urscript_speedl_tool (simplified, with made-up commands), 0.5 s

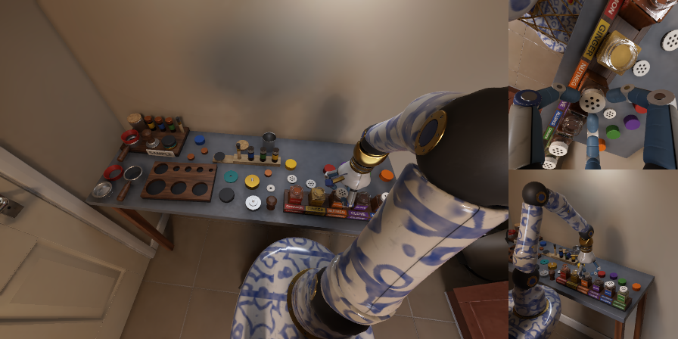R 290 599 333, 0 100 -1, 12 1 99, 41, tips 0 -29 132, 25 15 132, -25 13 132. Base. Camera 1519, 0 81 58, 100 0 0

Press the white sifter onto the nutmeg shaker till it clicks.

speedl(in_tool([0.001, 0.002, -0.020, -0.02, 0.00, 0.00]), a=5)
rq_move(207)
set_thumb([0.000, 0.014, 0.002])
set_index([-0.012, -0.007, 0.002])
set_middle([0.015, -0.007, 0.002])
set_base([0.000, 0.000, 0.000])
